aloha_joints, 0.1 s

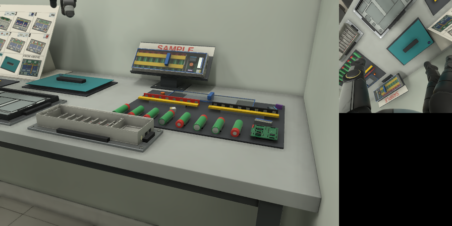R joints -22 32 27 103 -19 49 -32, 539 441 259, 0 0 -100, 0 100 0, 152, tips 0 -93 176, 30 125 157, 0 90 178, -30 125 157. Torso joints 568. Base. Camera 467 -522 269, 37 86 -34, 92 -39 2
[-0.381, 0.567, 0.480, 1.805, -0.336, 0.851, -0.550, 1.00, 0.000, -0.093, 0.176, 0.030, 0.125, 0.157, 0.000, 0.090, 0.178, -0.030, 0.125, 0.157, 0.568, 0.000, 0.000, 0.000]

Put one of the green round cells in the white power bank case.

[-0.382, 0.567, 0.480, 1.804, -0.336, 0.852, -0.550, 1.00, 0.000, -0.092, 0.176, 0.030, 0.125, 0.157, 0.000, 0.090, 0.178, -0.030, 0.125, 0.157, 0.561, 0.000, 0.000, 0.000]
